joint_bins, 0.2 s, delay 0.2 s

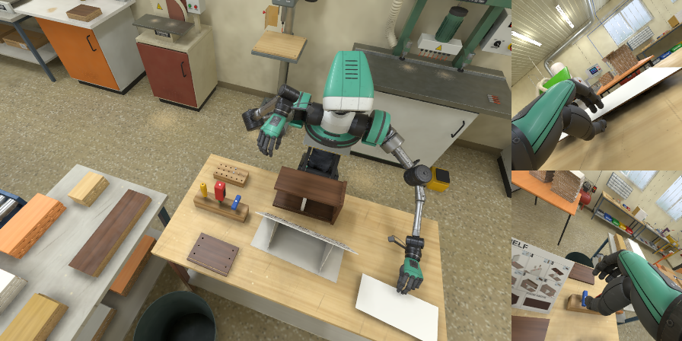R joints 112 39 -42 95 55 -115 49, 542 -220 445, 21 6 -98, 95 -25 19, 42, tips 15 18 124, 21 75 125, 4 75 125, -13 76 122, -28 78 109. L joints 63 59 -65 60 -133 -13 -150, 737 453 25, 73 -8 -68, -68 6 -73, 20, tips 15 -30 124, 24 -65 126, 6 -64 125, -10 -40 66, -21 -39 60. Torso joints 175. Base. Camera 1212 -79 1209, -58 -18 -80, -34 94 3

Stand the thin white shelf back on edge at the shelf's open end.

128 128 128 128 128 128 128 112 128 128 128 128 128 128 128 128 128 128 128 128 128 128 128 135 123 121 119 124 125 135 54 128 128 128 128 128 128 128 128 128 128 128 128 128 128 128 128 128 128 128
